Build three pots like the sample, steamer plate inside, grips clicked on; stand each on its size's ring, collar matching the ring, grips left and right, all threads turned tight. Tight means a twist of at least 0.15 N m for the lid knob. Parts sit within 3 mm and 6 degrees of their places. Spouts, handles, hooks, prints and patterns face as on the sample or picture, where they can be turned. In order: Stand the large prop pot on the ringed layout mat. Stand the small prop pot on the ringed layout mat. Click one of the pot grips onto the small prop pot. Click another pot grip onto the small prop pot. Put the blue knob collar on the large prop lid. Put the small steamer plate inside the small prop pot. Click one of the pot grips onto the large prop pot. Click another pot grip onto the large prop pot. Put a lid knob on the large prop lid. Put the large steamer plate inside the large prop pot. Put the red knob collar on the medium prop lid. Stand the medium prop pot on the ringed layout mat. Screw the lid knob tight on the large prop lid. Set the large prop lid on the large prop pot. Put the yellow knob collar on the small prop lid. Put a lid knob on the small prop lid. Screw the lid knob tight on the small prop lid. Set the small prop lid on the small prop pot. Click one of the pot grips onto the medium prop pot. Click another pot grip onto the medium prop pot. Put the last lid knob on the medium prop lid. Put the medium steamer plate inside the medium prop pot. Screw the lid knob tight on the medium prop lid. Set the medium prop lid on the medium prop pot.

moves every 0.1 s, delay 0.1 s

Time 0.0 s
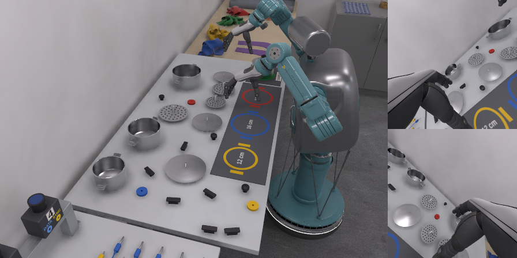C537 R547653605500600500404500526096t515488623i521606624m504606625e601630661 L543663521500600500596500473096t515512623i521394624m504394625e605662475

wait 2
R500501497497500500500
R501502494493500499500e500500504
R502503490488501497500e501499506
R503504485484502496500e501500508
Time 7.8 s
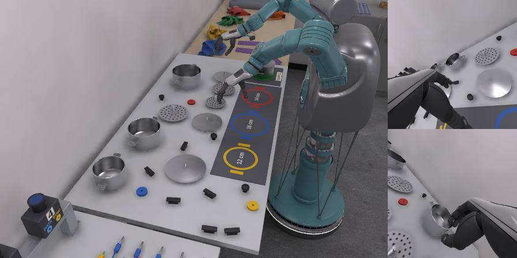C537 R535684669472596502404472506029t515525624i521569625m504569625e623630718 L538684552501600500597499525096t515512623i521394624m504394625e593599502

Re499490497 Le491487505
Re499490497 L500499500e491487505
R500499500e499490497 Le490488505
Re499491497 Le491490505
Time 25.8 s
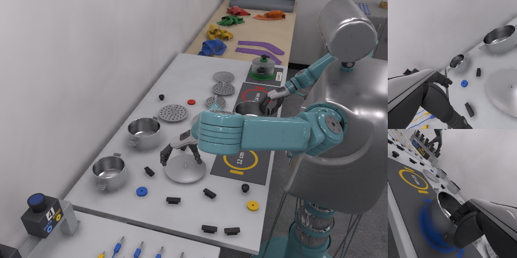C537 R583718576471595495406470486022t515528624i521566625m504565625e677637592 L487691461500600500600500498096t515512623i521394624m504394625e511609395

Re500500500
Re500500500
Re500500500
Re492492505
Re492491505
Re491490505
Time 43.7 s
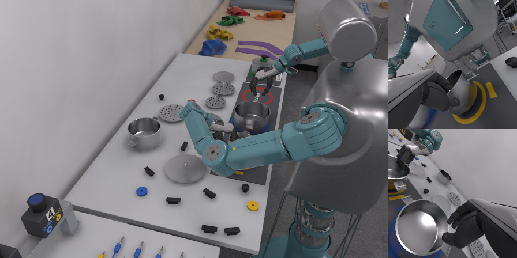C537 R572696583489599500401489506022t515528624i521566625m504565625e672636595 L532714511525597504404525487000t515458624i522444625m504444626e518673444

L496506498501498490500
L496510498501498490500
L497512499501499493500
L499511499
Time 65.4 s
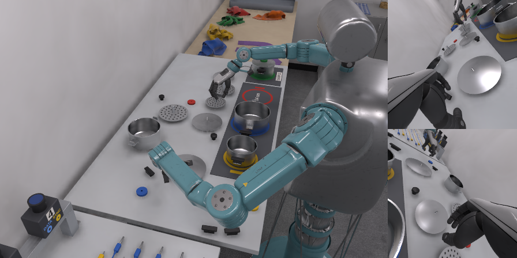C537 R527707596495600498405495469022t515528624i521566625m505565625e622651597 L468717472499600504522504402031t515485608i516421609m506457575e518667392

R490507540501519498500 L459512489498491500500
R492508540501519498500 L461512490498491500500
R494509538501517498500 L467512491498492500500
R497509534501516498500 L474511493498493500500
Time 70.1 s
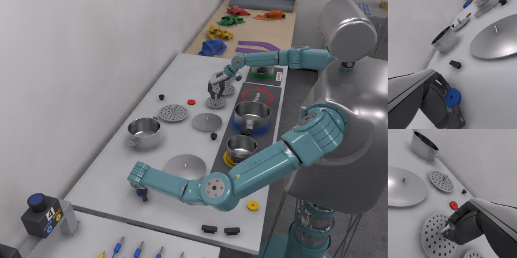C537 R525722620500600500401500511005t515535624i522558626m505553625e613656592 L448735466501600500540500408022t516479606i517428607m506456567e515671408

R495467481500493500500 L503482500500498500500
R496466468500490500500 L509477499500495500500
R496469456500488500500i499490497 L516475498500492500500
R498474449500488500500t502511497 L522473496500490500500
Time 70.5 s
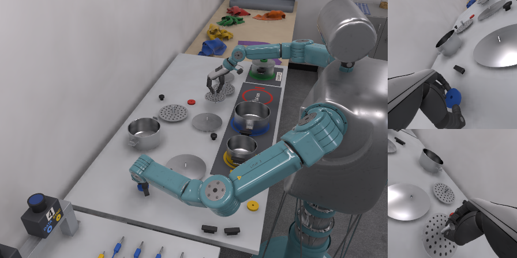C537 R524709610500600500400500500005t514535624i522558625m504553624e616650595 L451727465500600500545499411022t516479606i517428607m506456567e515668402

R500478447500488500500t503513496i499488496m500498499 L526473496500490500500
R503482446499488500500t503515495 L528473496501489500500
R506484446499488500500i499487495m500497499e502493502 L529474496501489499500
R509486445499488500500e502492502 L530474496500489499500
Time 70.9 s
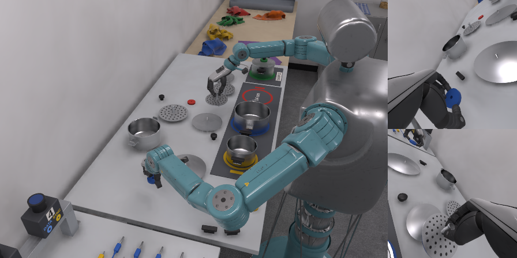C537 R524700587500600500402500482004t514536624i522558626m504552624e619647597 L462716463500600500558500419022t516479606i517428607m506456567e519664388

R511488444499487500500m500498499 L530475497500489499500
R512490444499487499500 L530476497500489499500
R513491445500488499500 L529476496500489500500
R515493445500488500500 L528477496500490500500
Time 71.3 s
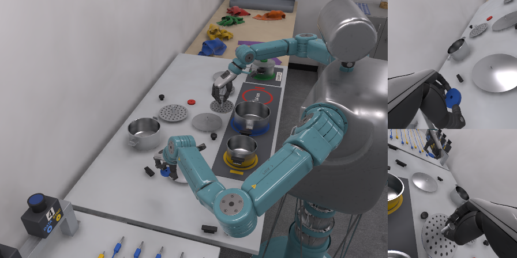C537 R529695564500600500406500465003t514536624i522558626m504551624e619645597 L474705462500600500570500429022t516479606i517428607m506456567e522658379

R516494445499488500500 L526479496500491499500
R517496446499488500500 L522483497500492499500
R517498446499488500500e486500495 L517487498500494499500
R518500446500488500500 L511491499500496500500
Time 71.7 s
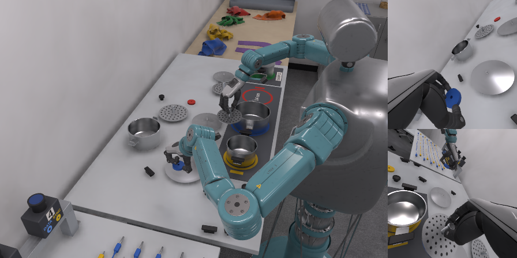C537 R535693541500600500414500449003t514536624i522558626m504551624e615645596 L485697460500600500579500438022t516479606i517428607m506456567e524654375

R518501446500488499500 L507494499500498500500
R517505451499488499500
R515508459499490500500 L501500500
R511510473499493500500
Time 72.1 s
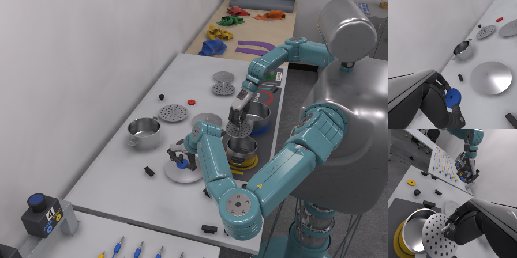C537 R543694519501600499424500435003t514536624i522558626m504551624e607647592 L487695460500600500581500441022t516479606i517428607m506456567e524653374

R506510485500496500500t504514495i498486494m501500500
R502507495500498500500
hold
hold
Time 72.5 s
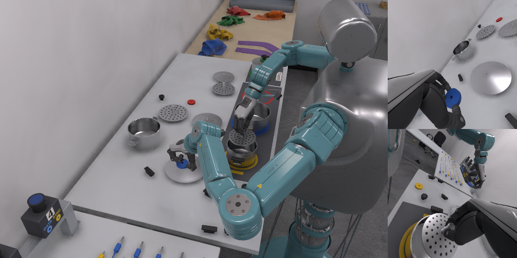C537 R545698513500600500427500431003t515536624i522558626m505551624e604650590 L487695460500600500580500441022t516479606i517428607m506456567e524653374

hold
R501505500498500501500
R501512500496500501500
R502523501496500501500
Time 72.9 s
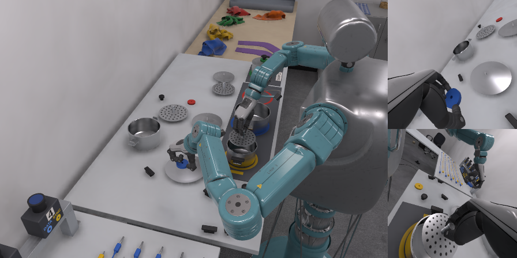C537 R545699513500600498427498431003t515536624i522558626m505551624e605651590 L487695460500600500580500441022t516479606i517428607m506456567e524653374

R501531501497500501500
R501536500e507517497
R500536500e504516495
R500529499e503514496
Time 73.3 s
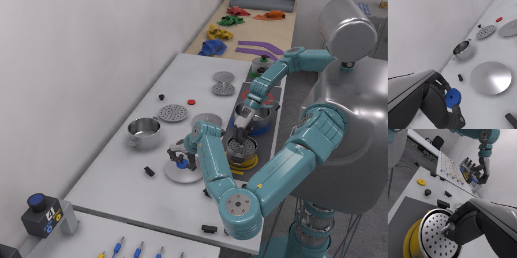C537 R546712514499600494428495431003t515536624i522558626m505551624e609658589 L487695460500600500580500441022t516479606i517428607m506456567e524653374

R500521500e502511497
R500515500e502507498
R500511500
hold
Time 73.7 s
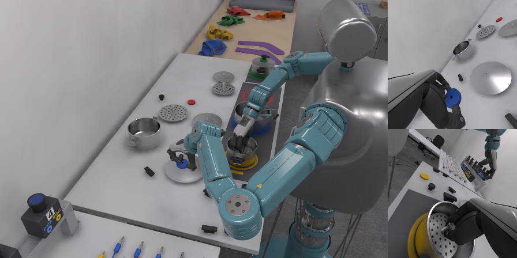C537 R546721513499600494428495431003t515536624i522558626m505551624e609662588 L487695460500600500580500441022t516479606i517428607m506456567e524653374

hold
hold
R500501500t502507498i499493497
Rt500499500i500499500
Ri500501500m500501500
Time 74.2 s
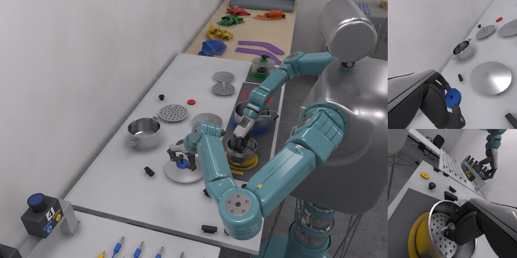C537 R546722513499600494428495431004t515536624i522558626m505551624e610663588 L487695460500600500580500441022t516479606i517428607m506456567e524653374

Rt500499500i500501500m500502500
Rt500498500i500502500m500503501
Rt500497500i500502500m500504501
Rt500491500i500508499m500513501
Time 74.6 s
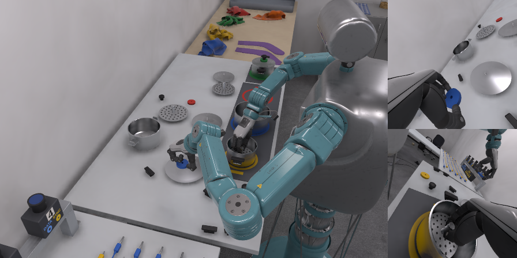C537 R546722513499600494427495431008t515533624i522561626m505553624e610663587 L487695460500600500580500441022t516479606i517428607m506456567e524653374

Rt500493500i499507499
Rt500496501i499504500m499509501
Rt500499500
Rm499502500
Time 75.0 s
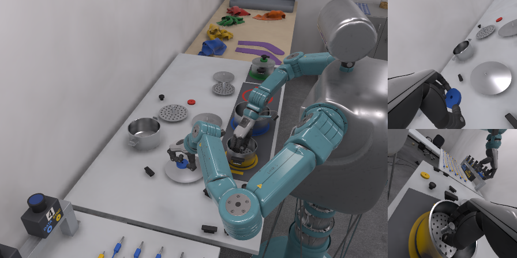C537 R546722513499600494427495431025t515526624i521567625m505565625e610663587 L487695460500600500580500441022t516479606i517428607m506456567e524653374

hold
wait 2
R500493500 L500501502
R500486500 L500502504
R500475500 L500505507
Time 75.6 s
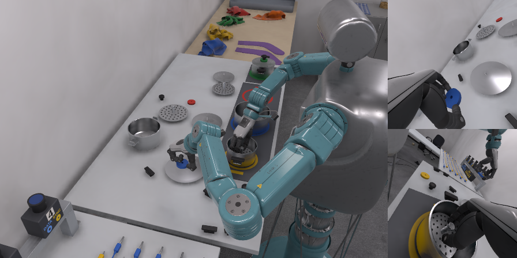C537 R546721513499600494428495431026t515526624i521567626m504567625e610663588 L487695460500600500580500441022t516479606i517428607m506456567e524653374

R500467502500501500500 L500507510
R502469511500504500500 L499510514
R506476522501508500500 L499512518
R510481535501512500500 L499515522
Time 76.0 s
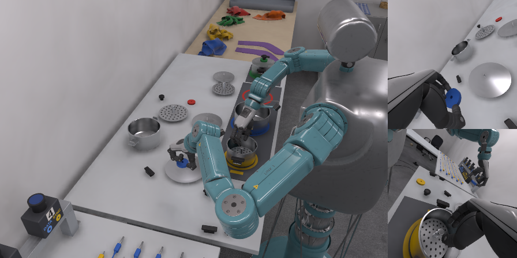C537 R546709515498600494426495433026t515526624i521567626m504567625e610657590 L487698464500600500580500441022t516479606i517428607m506456567e522657378

R512483546501515499500 L499517524
R513485553501517499500e543481517 L500518525
R514487554501517499500e544480514 L499518525
R514488554501517499500 L499518526
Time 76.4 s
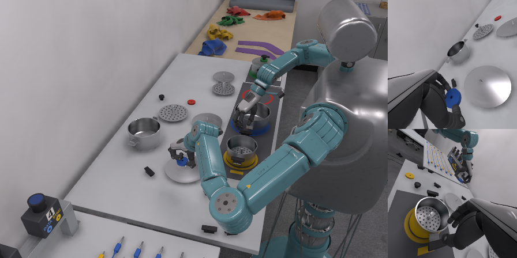C537 R551702533498600496414496450026t515526624i521567626m504567625e625651597 L487705474500600500580499441022t516479606i517428607m506456567e520666388

R513489555501517499500 L499518526
R514489555501517499500 L499518526
R514490555501518499500 L499518524
R514491555501518499500 L499515522
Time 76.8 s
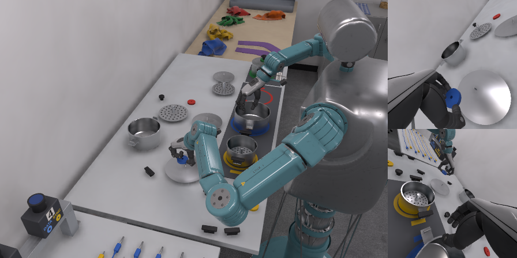C537 R557697556498600498404497473026t515526624i521567626m504567625e643644600 L486713485500600499580499441022t516479606i517428607m506456567e519673399

R514491554501517499500 L500513519
R513492550501515499500 L500511516
R511493543501513499500 L500509512
R507495531501510499500 L499506508
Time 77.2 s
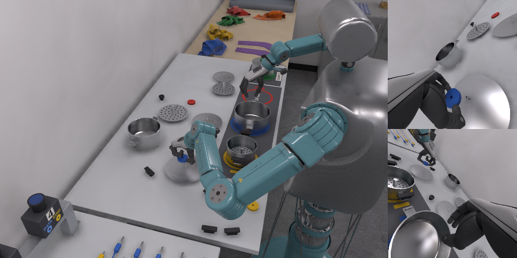C537 R562693579499600499400499497026t515526624i521567626m504567625e657639599 L486718493500600500580499441022t516479606i517428607m506456567e519677407

R504497520501506499500 L499504505
R502499509
R501500503500501500500 L500500501i500503500m500499499
hold
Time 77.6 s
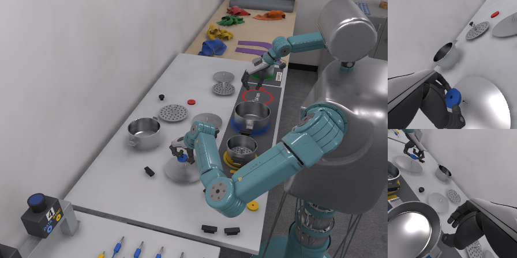C537 R565692588500600500400500507026t515526624i521567626m504567625e660637599 L486720496500600500580500441022t516479606i517428607m506456567e520678409

hold
L503503501e499499499
L506506502
L507507502
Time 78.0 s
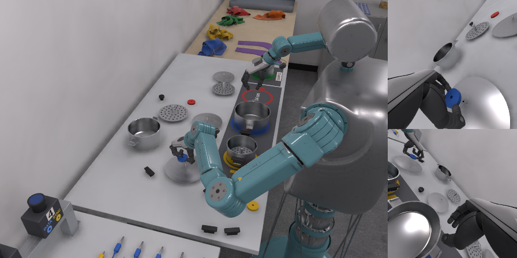C537 R565692589500600500400500508026t515526624i521567626m504567625e661637598 L486721496500600500580500440023t516479606i516427608m506455566e520678409

L506508502
L504509501
L502510500
L500511500
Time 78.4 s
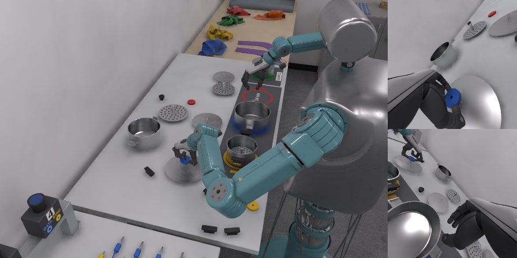C537 R565692588500600500400500508026t515526624i521567626m504567625e661638599 L489724497500600500580500441023t516479606i516427608m506455566e521679410

L500513500
L500514500
L500513500
hold
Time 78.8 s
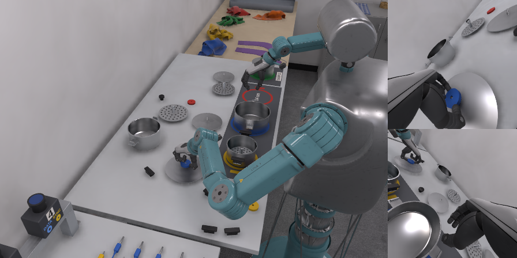C537 R565692588500600500400500508026t515526624i521567626m504567625e661638599 L489729497500600500580500441023t516479606i516427608m506455566e522681410

L500502500
hold
hold
Lt500499500i500502500
Lt499500500i500501500
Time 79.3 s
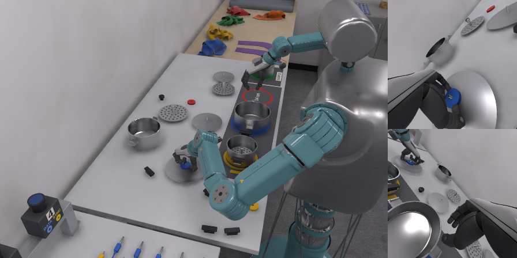C537 R565692588500600500400500508026t515526624i521567626m504567625e661638599 L489731497500600500580500441023t516479606i517427608m506455566e523682410

Lt500501500i500499500
Lt500502500i500498500
Lt498503500i499497500
L500501500t499503500i499496500
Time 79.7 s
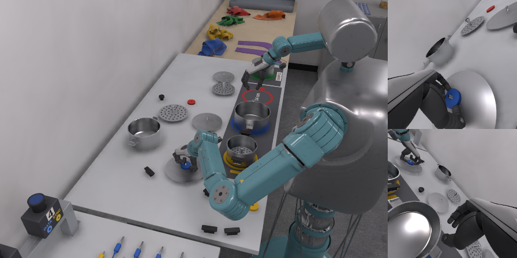C537 R565692588500600500400500508026t515526624i521567626m504567625e661638599 L489731497500600500580500441025t516481607i517426607m506455566e523682410

Lt500502500i499496500
hold
Li500498501
Lt501501500
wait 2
L500497500
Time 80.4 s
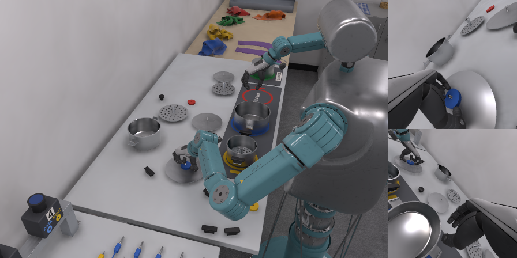C537 R565692588500600500400500508026t515526624i521567626m504567625e661638599 L489731497500600500580500441030t516484607i516422608m506455566e523682410

L500492500
L499484501m500500501
L500480500i500501500m500501504
L500482500m500501505
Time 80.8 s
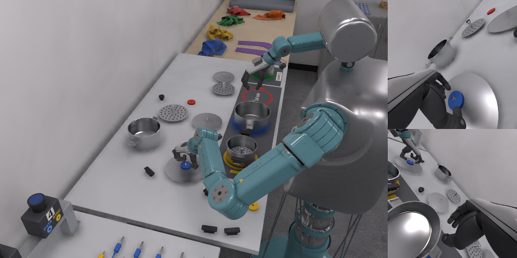C537 R565692588500600500400500508026t515526624i521567626m504567625e661638599 L489727497500600500580500441030t516484607i516422608m506456567e522681410

L500488500m500500505
L499494500m500500504
Li500500499
hold
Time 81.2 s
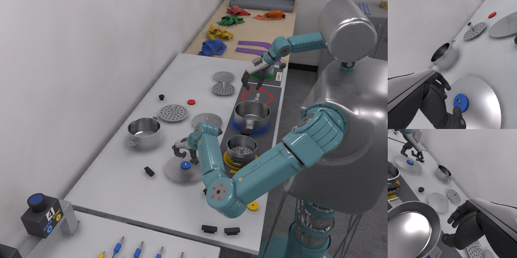C537 R565692588500600500400500508026t515526624i521567626m504567625e661638599 L489722497500600500580500441029t516484607i516422608m506456573e520679410

Lm500500501
hold
Lt501502504i500497506m500500505
Lt503509512i500488515m499498521
Lt500518516i502479516m498477542
Lt497524511i504478509m498445543
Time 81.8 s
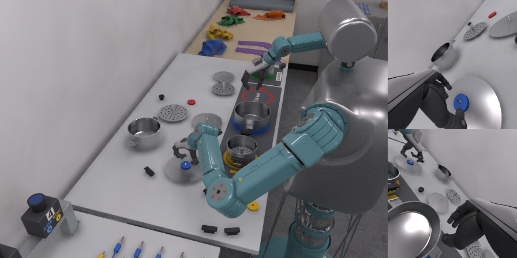C537 R565692588500600500400500508026t515526624i521567626m504567625e661638599 L489722497500600500580500441040t518490616i516413620m505456590e520679410

Lt499518504i505487502m499448526
Lt499510500i503495500m500465508
Lm500483500
hold
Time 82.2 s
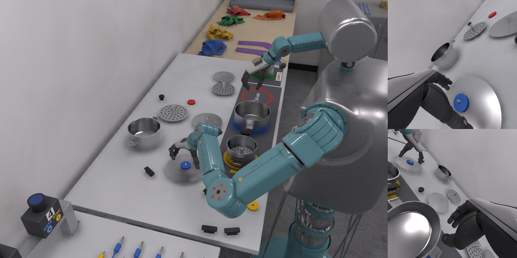C537 R565692588500600500400500508026t515526624i521567626m504567625e661638599 L489722497500600500580500441096t516512623i521395624m504400626e520679410

R499500500t500499500i500501499m500501500 L500499500t499497501i500503501m500502499
R497499500 L500496500500497500500t499492501i500508500m500510499
R494498500i500501500 L500491500501493501500t500487501i501511500m500511500
R488497500500500501500 L500484500501488501500t500487500i501510499m500512500
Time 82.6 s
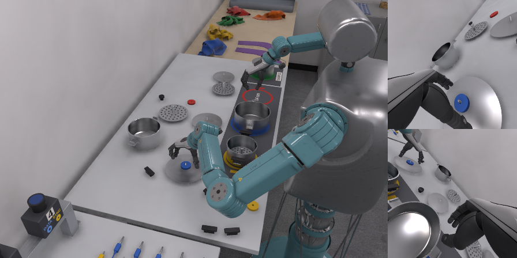C537 R564691588500600500400500507027t515525624i521568625m504568625e660638599 L489721497500600500582500443088t515506624i521403626m504402625e520679410

R483496500500500502500 L501479500501485502500t500489500i500510500m500512500
R476494501500500503500e480500504 L500476500501483502500t500488500i500513500m500512500e497498513
R471492501501500503500 L500477500501482502500t500486500i500513500m500512500e496498515
R468491501501500503500 L500476500501482502500t500489500i500512500m500512500
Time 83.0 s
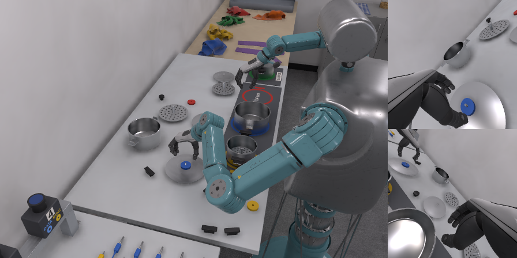C537 R556689589497600500400497507028t515525624i521568625m504568625e654638600 L488712496497600501593503463058t515490625i521418625m504417625e520680414

R469493500500500503500 L500477500500482502500t500490500i500512500m500512500
R473493501500500503500 L500476501500482503500t500491500i500505500m500505500
R479495501500500503500 L501478500500483503500t500497500i500504500m500505500
R486496500 L500482500500487502500t500497500i500502500
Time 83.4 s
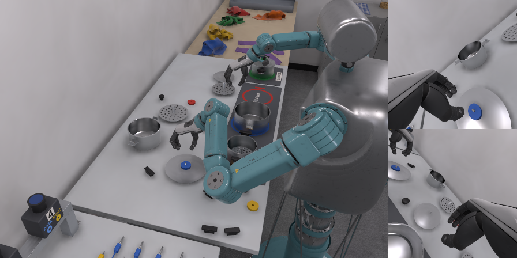C537 R543686589493600500401493507028t515525624i521568625m504568625e643640601 L488702497493600501599507488033t515478625i521430625m504429625e519679422

R492498500 L500488500499491501500m500501500
R496499500 L500494500t500495499i500504499m500502499
L500498500t500499500i500501500m500501500
L500500500500500500500t500499500i500499500m500500501
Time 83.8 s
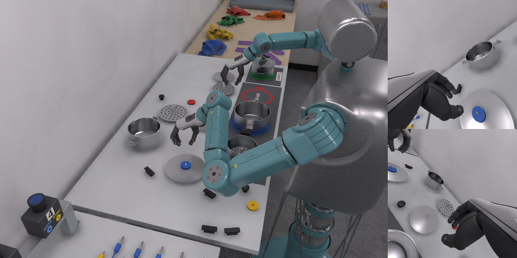C537 R540685589492600500401492507028t515525624i521568625m504568625e640640601 L488698496492600500600508499027t515475624i521433625m504432625e518678428

L500500500m500499500
hold
B500498506
B500496516
B500493528
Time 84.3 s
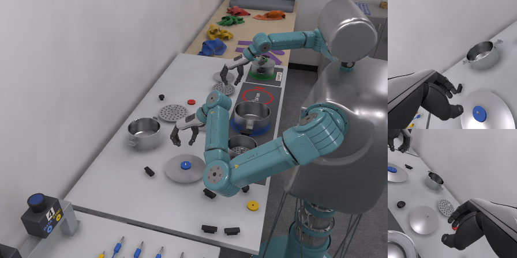C537 R539685588492600500401492506028t515525624i521568625m504568625e639640601 L488698495492600500600508500028t515475624i521431625m504431625e519678427

B499490539
B499488550
B500486558
B500484565
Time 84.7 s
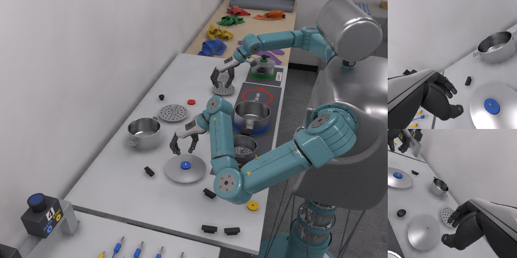C537 R527685581492600499401492493028t515525624i521568625m504568625e626640606 L488698482492600499599508513028t515475624i521431625m504431625e526678419

B500483571
B500482575
B500481578
B500481578
